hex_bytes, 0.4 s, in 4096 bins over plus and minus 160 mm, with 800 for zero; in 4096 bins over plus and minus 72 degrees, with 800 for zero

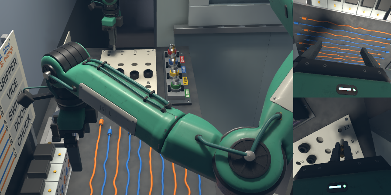R -161 726 1425, -1 100 1, 26 -1 97, 11. L -158 559 596, 0 100 0, 1 0 100, 110. Base. Camera 1676, -1 59 81, 100 2 0

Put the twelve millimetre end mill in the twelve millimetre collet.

3C18827057FC802800FFF7FC8047FD800800800000800800800
